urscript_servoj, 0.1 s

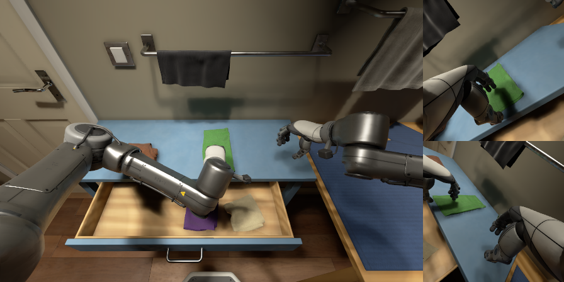R joints 36 84 -55 139 37 -46 54, 529 -266 947, 11 6 -99, 88 47 12, 47, tips 13 19 134, 25 82 135, 7 82 135, -11 83 132. L joints 65 27 -97 124 11 -102 115, 520 -26 859, 23 0 -97, -97 -1 -23, 60, tips 13 -14 134, 25 -90 135, 6 -90 136, -11 -89 131. Torso joints 714. Base. Head 0 47. Camera 134 -2 1412, 68 0 -73, 0 -100 0
servoj([0.6224, 1.4589, -0.9639, 2.4243, 0.6372, -0.8005, 0.9499]) # right
rq_move(140) # right
set_thumb([0.013, 0.019, 0.134]) # right
set_index([0.025, 0.082, 0.135]) # right
set_middle([0.007, 0.082, 0.135]) # right
set_ring([-0.011, 0.083, 0.132]) # right
servoj([1.1306, 0.4778, -1.6850, 2.1614, 0.1837, -1.7736, 2.0012]) # left
rq_move(108) # left
set_thumb([0.013, -0.014, 0.134]) # left
set_index([0.025, -0.090, 0.135]) # left
set_middle([0.006, -0.090, 0.136]) # left
set_ring([-0.011, -0.089, 0.131]) # left
set_torso([0.714])
set_base([0.000, 0.000, 0.0000])
set_head([-0.0006, 0.8205])

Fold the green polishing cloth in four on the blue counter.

servoj([1.1170, 0.4673, -1.7119, 2.1812, 0.1361, -1.8072, 2.0122]) # left
rq_move(114) # left
set_thumb([0.012, -0.015, 0.134]) # left
set_index([0.025, -0.089, 0.135]) # left
set_middle([0.006, -0.089, 0.136]) # left
set_ring([-0.011, -0.088, 0.131]) # left
set_head([-0.0027, 0.8212])
